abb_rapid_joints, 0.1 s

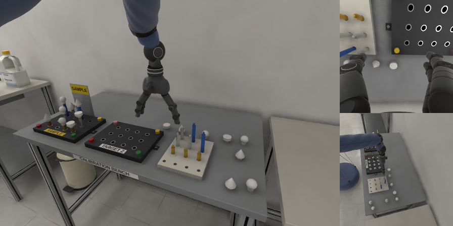R joints -38 130 29 111 -61 22 50, 695 -459 107, 2 3 -100, 0 100 3, 152, tips 0 -90 177, 15 88 178, -15 88 178. Torso joints 604. Base. Camera 101 -799 462, 81 38 -45, 42 -91 -2
MoveAbsJ [-37.9,129.6,28.7,110.9,-61.5,22.2,49.5], vmax, fine, tool0;
g_MoveTo 152.3;
Set_thumb [0.0,-89.9,176.6];
Set_index [15.2,88.5,178.4];
Set_middle [-15.2,88.2,178.3];
Set_torso [604.0];
Set_base [0.0,0.0,0.0];

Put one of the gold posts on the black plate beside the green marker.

MoveAbsJ [-37.0,129.5,28.6,111.0,-62.1,22.8,49.7], vmax, fine, tool0;
g_MoveTo 133.5;
Set_thumb [0.0,-78.8,176.2];
Set_index [15.2,77.4,178.4];
Set_middle [-15.2,77.8,178.1];
Set_base [0.0,0.1,0.0];
